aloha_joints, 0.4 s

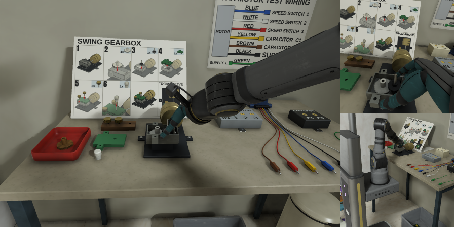R joints -84 -3 -42 126 -68 17 131, 422 285 925, 18 59 -79, 96 -30 -1, 42, tips 13 -1 105, 12 71 106, 5 36 62. Torso joints 428. Base. Camera -33 319 1179, 90 -8 -42, -7 -100 4
[-1.458, -0.046, -0.738, 2.202, -1.183, 0.296, 2.280, 0.52, 0.013, -0.001, 0.105, 0.012, 0.071, 0.106, 0.005, 0.036, 0.062, 0.428, 0.000, 0.000, 0.000]

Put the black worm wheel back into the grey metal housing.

[-1.458, -0.109, -0.745, 2.194, -1.113, 0.343, 2.167, 0.62, 0.013, -0.002, 0.105, 0.013, 0.086, 0.104, 0.005, 0.036, 0.062, 0.428, 0.000, 0.000, -0.001]
